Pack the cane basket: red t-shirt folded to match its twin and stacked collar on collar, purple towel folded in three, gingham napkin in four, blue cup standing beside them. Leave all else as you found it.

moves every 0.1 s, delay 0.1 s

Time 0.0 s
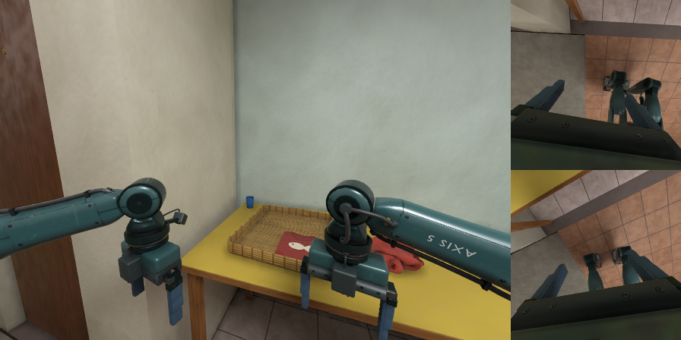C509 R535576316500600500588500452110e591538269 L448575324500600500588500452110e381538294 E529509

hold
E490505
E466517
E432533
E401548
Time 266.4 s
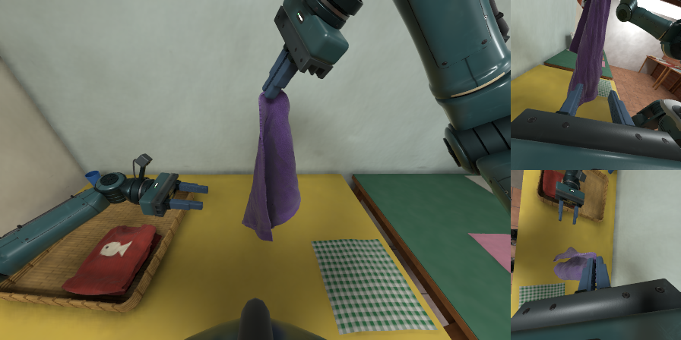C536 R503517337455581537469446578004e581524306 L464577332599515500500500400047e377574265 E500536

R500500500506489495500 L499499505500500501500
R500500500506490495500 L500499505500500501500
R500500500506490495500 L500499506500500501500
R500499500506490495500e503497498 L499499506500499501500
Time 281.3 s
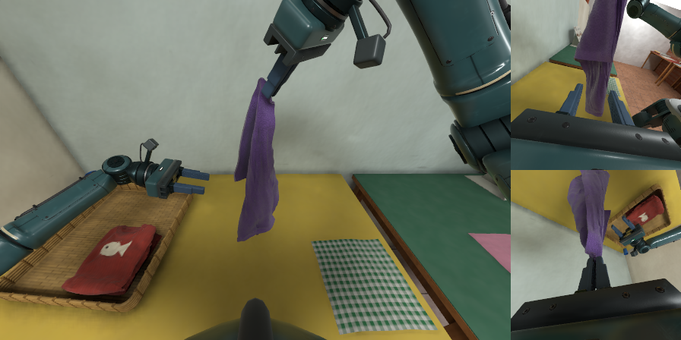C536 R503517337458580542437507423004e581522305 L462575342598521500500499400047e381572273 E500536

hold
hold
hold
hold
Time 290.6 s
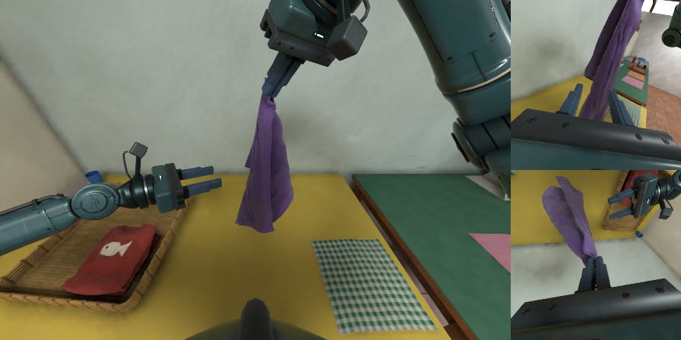C536 R503516337458581541413477456004e581522305 L472563335585514550551500414047e368556259 E500536

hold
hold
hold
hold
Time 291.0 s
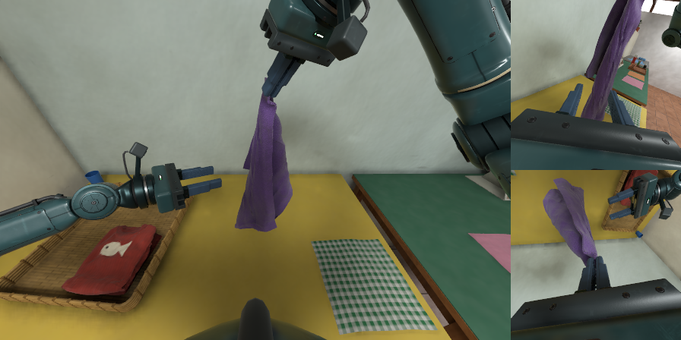C536 R503516337458581541413477456004e581522305 L472563335585514550551500414047e368556259 E500536

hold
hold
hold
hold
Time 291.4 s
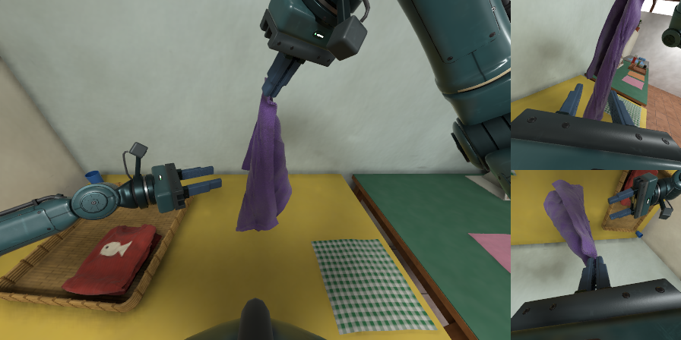C536 R503516337458581541413477456004e581522305 L472563335585514550551500414047e368556259 E500536

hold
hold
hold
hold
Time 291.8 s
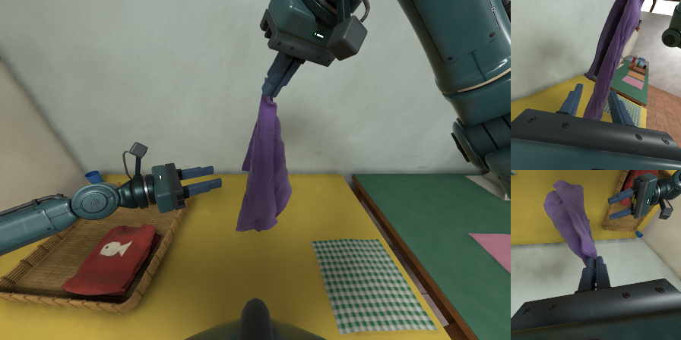C536 R503516337458581541413477456004e581522305 L472563335585514550551500414047e368556259 E500536

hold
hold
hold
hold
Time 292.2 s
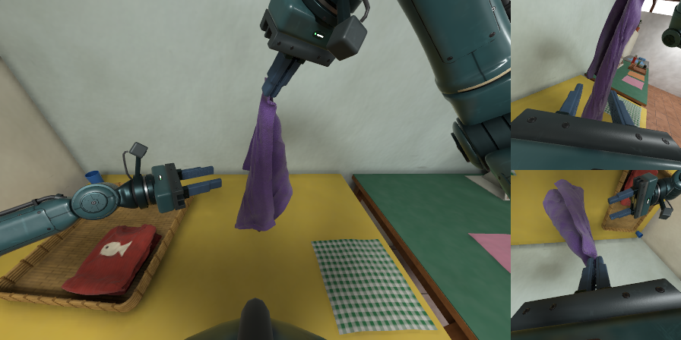C536 R503516337458581541413477456004e581522305 L472563335585514550551500414047e368556259 E500536

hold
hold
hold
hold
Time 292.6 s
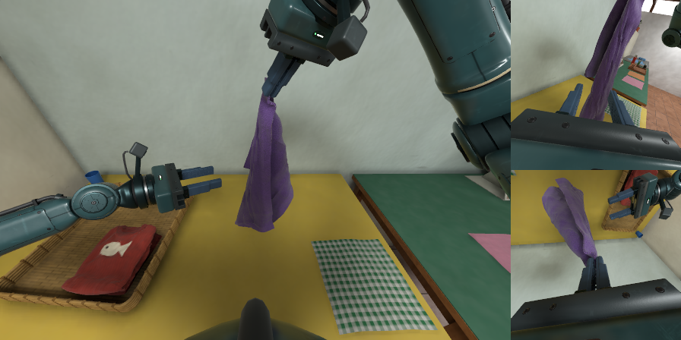C536 R503516337458581541413477456004e581522305 L472563335585514550551500414047e368556259 E500536

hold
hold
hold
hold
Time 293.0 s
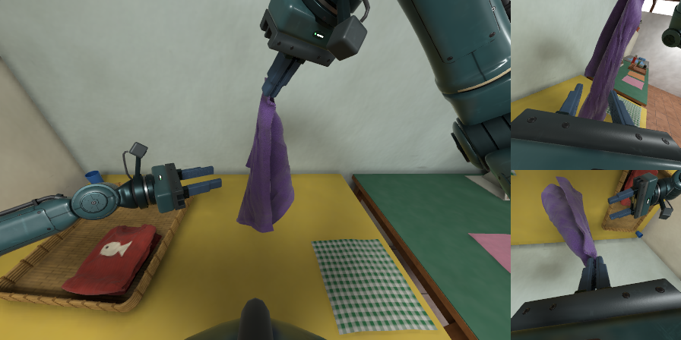C536 R503516337458581541413477456004e581522305 L472563335585514550551500414047e368556259 E500536

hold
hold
L504502508500506500497
L508503516501511499500
L509503519501513498500
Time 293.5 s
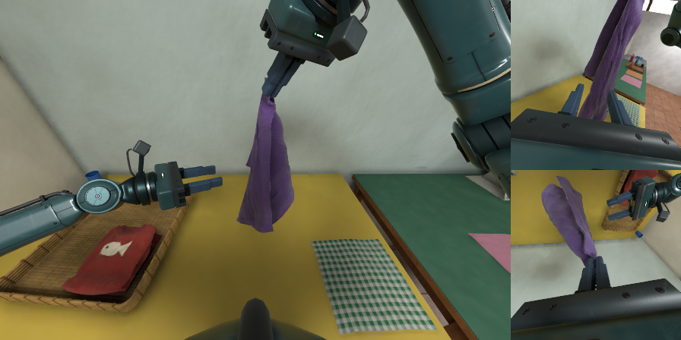C536 R503516337458581541413478456004e581522305 L473563337588514545546500411044e369559261 E500536

L509502518501513498500
L509501517501513498500
L509502518500513498497
L508502518500513499500
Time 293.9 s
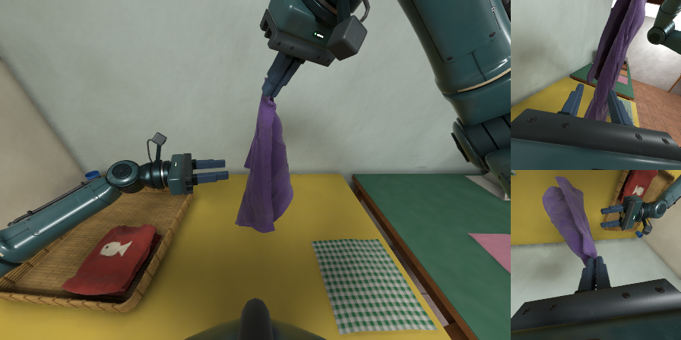C536 R503516337458581541413478456004e581522305 L478564346596510525525500403041e382573273 E500536

L508503517501513499500
L508503517501513498500
L508502516500512498500e526500527
L505501511500508499500
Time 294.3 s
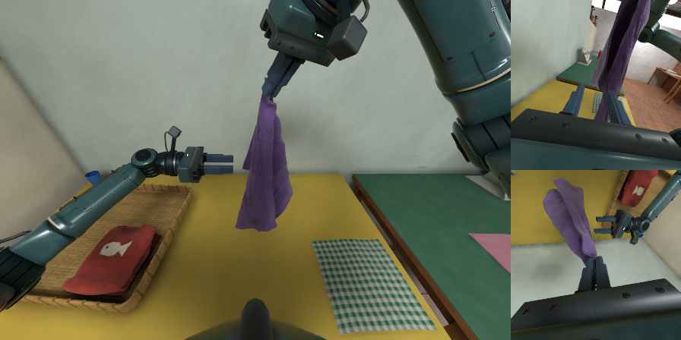C536 R503516337458581541413478456004e581522305 L481565353600507505505500400041e393576285 E500536

hold
hold
hold
hold
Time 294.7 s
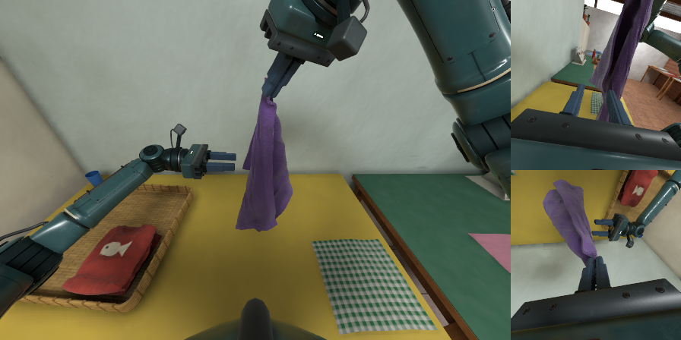C536 R503516337458581541413478456004e581522305 L482565354600507503503500400041e395576286 E500536

hold
hold
hold
hold
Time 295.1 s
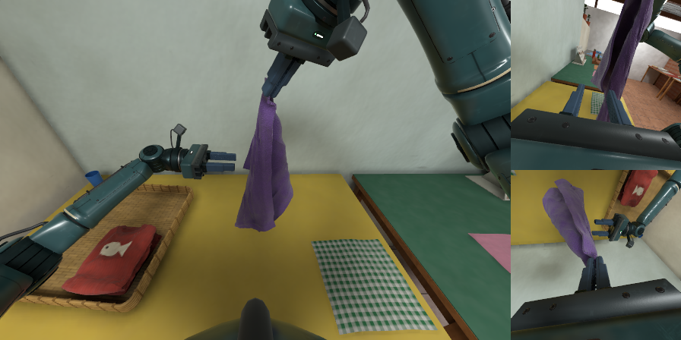C536 R503516337458581541413477456004e581522305 L482565354600507503503500400041e395576286 E500536

hold
hold
hold
hold
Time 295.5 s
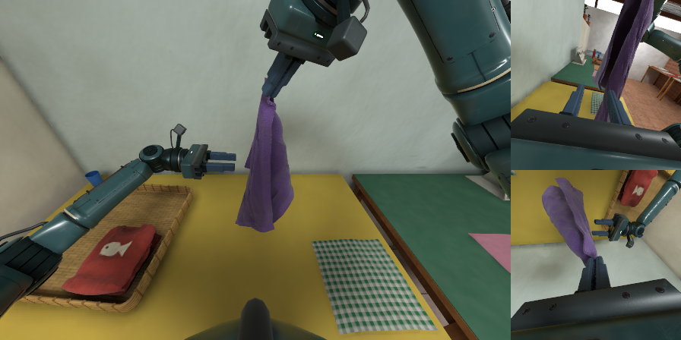C536 R503516337458581541413477456004e581522305 L482565354600507503503500400041e395576286 E500536

hold
hold
hold
hold
L504499496500496499494
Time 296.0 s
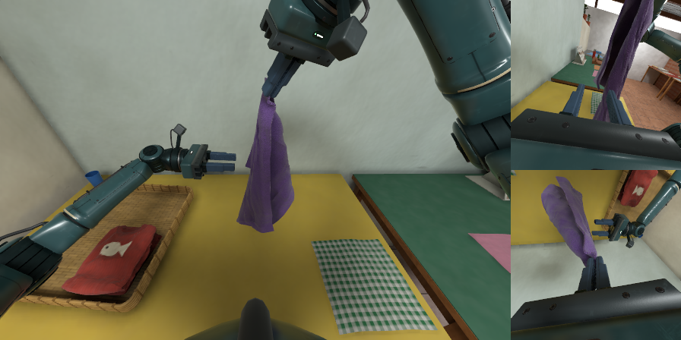C536 R503516337458581541413477456004e581522305 L482565354600507503503500400041e395576286 E500536

L508498492500491498490
L509497490500489498500
L509497490500491498500
L511499495500494499500
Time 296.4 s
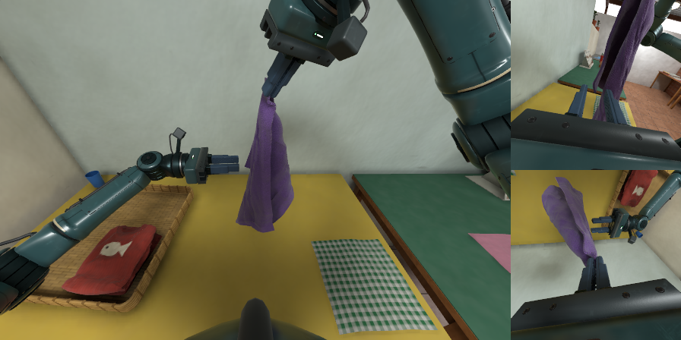C536 R503516337458581541413477456004e581522305 L485564351599505515515500401031e391577282 E500536

L514501500
L516500503
L516500503
L516500502
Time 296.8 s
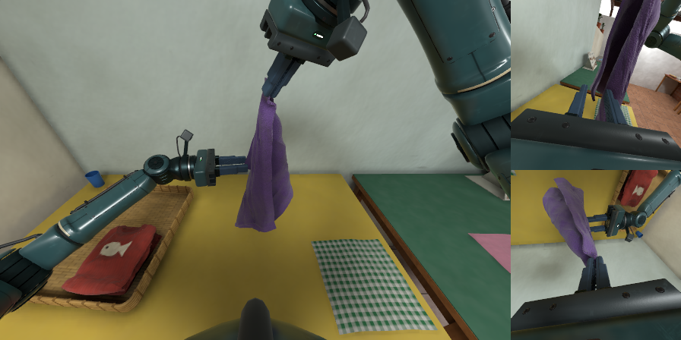C536 R503516337458581541413478456004e581522305 L492565351598504519519500402031e393578283 E500536

L515500502e507499508
L509501502e504498506
L503501501
hold
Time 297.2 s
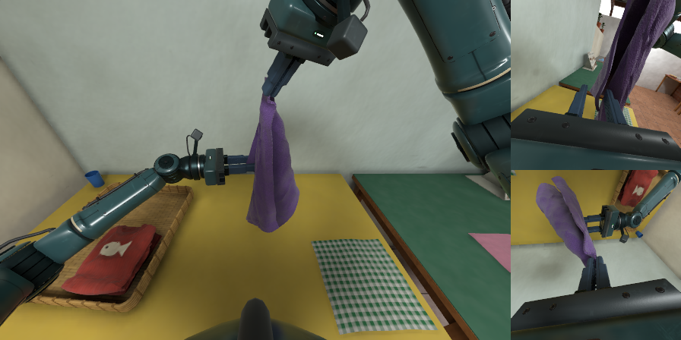C536 R503516337458581541413477456004e581521305 L496565352598504519519500402031e395578285 E500536

L500500499500500500469
L500500500
hold
hold
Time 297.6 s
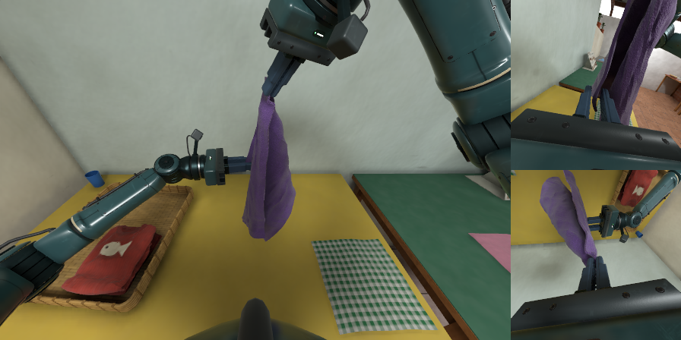C536 R503516337458581541413477456004e581521305 L496565352598504519519500402008e395578285 E500536

hold
hold
hold
hold
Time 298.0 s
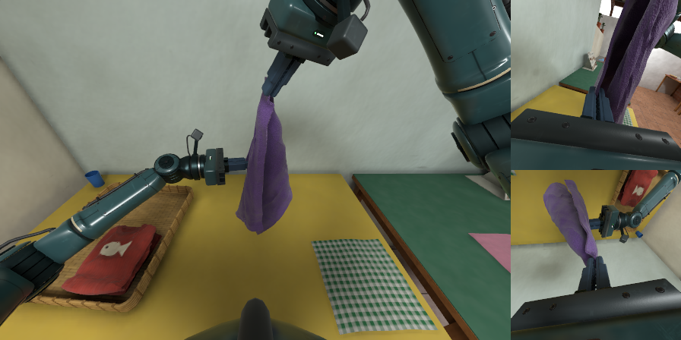C536 R503516337458581541413477456004e581521305 L496564352598504519519500402003e395578285 E500536

hold
hold
hold
hold
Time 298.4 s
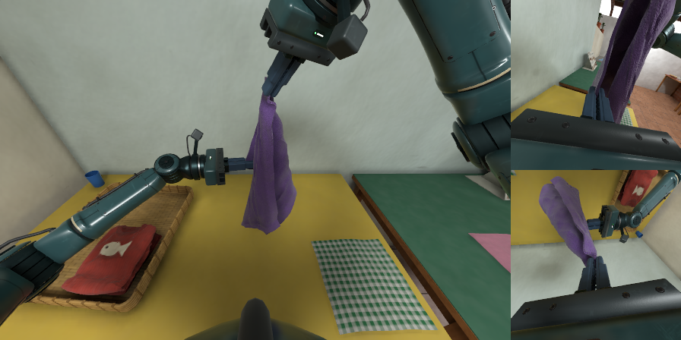C536 R503516337458581541413477456004e581521305 L496564352598504519519500402003e395578285 E500536

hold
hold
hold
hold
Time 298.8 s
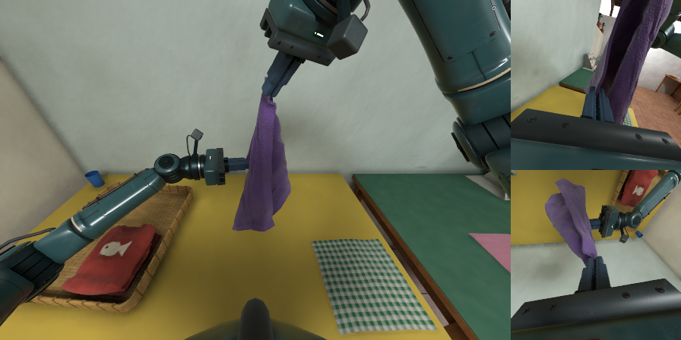C536 R503516337458581541413477456004e581521305 L496564352598504519519500402003e395578285 E500536

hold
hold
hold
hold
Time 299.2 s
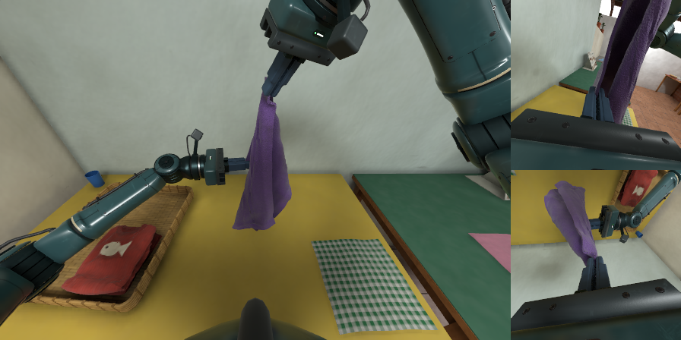C536 R503516337458581541413477456004e581521305 L496565352598504519519500402003e395578285 E500536

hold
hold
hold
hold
